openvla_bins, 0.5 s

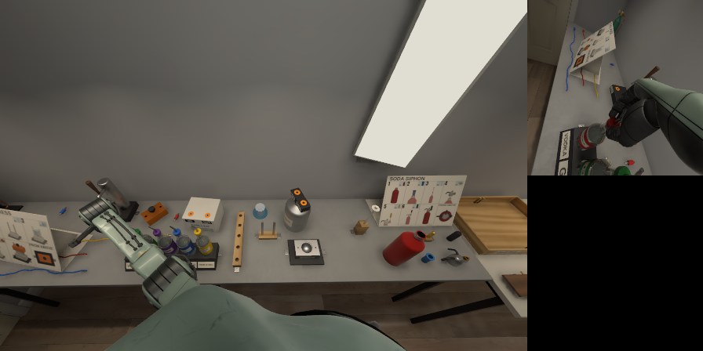R -624 235 783, 0 69 72, -84 -39 37, 20, tips 18 37 149, 27 75 151, 5 76 150, -16 69 146. Base. Head 51 46. Camera 982, 0 -69 -72

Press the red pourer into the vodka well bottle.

128 122 122 128 128 128 60 128 121 128 128 134 128 128 133 128 128 133 128 128 128 128 128 128
